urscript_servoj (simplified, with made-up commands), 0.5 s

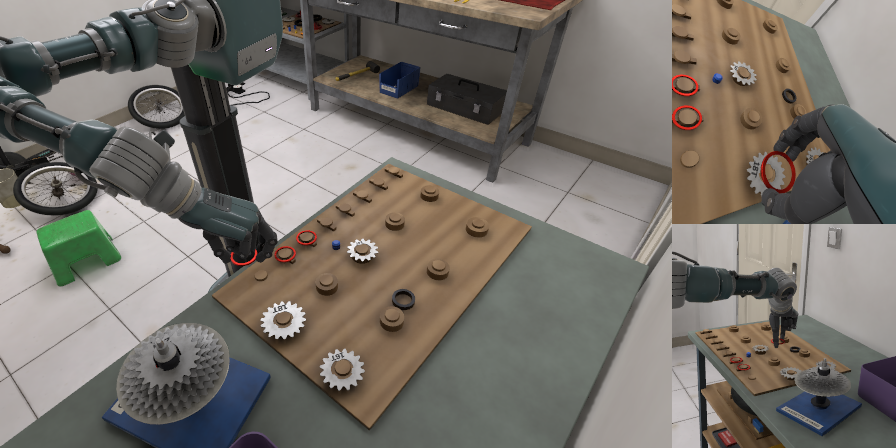R joints 62 101 -70 108 117 -51 -44, 411 -403 156, 2 -1 -100, 75 67 1, 37, tips 15 20 124, 24 73 125, 6 72 125, -10 43 56, -22 42 51. Torso joints 713. Base. Camera 815 -719 653, -42 61 -67, 84 55 -4
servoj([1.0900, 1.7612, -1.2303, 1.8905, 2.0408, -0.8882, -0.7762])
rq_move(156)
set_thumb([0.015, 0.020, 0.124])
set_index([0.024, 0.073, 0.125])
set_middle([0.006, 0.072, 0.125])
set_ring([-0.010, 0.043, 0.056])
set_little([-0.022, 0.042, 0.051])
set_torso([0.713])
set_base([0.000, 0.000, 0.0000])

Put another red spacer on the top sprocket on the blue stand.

servoj([1.1307, 1.7339, -1.1706, 1.5308, 2.1358, -1.0970, -0.9602])
rq_move(197)
set_thumb([0.015, 0.029, 0.123])
set_index([0.023, 0.068, 0.125])
set_middle([0.006, 0.068, 0.124])
set_ring([-0.010, 0.042, 0.056])
set_little([-0.021, 0.041, 0.052])
set_base([0.000, 0.000, 0.0001])
